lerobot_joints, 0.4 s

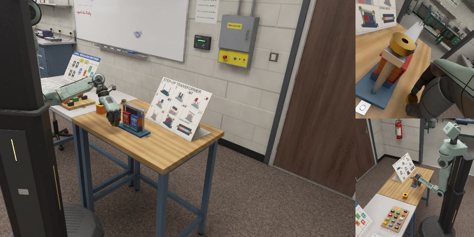R joints 53 -9 115 -37 -98 74, 198 -351 931, 0 0 -100, -70 -71 0, 12, tips 19 32 148, 21 74 150, 8 52 82, -13 49 72. Torso joints 796. Base. Camera -1127 -687 1569, 92 -2 -40, 1 -100 7
{"j1.pos": 52.6, "j2.pos": -8.8, "j3.pos": 114.9, "j4.pos": -37.1, "j5.pos": -97.9, "j6.pos": 74.0, "grip.pos": 10, "thumb_x.pos": 18.6, "thumb_y.pos": 32.4, "thumb_z.pos": 148.1, "index_x.pos": 20.9, "index_y.pos": 74.3, "index_z.pos": 149.6, "middle_x.pos": 8.0, "middle_y.pos": 51.9, "middle_z.pos": 81.7, "ring_x.pos": -13.5, "ring_y.pos": 48.7, "ring_z.pos": 72.3, "t1.pos": 795.8, "forward.pos": 0.0, "left.pos": 0.0, "turn_left.pos": 0.0}

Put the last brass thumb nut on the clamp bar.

{"j1.pos": 60.9, "j2.pos": -6.3, "j3.pos": 125.6, "j4.pos": -30.3, "j5.pos": -95.6, "j6.pos": 47.2, "grip.pos": 0, "thumb_x.pos": 21.5, "thumb_y.pos": 48.8, "thumb_z.pos": 143.7, "index_x.pos": 23.9, "index_y.pos": 58.4, "index_z.pos": 144.1, "middle_x.pos": 8.0, "middle_y.pos": 53.1, "middle_z.pos": 76.8, "ring_x.pos": -13.5, "ring_y.pos": 50.5, "ring_z.pos": 67.8, "t1.pos": 795.8, "forward.pos": 0.0, "left.pos": 0.0, "turn_left.pos": 0.0}
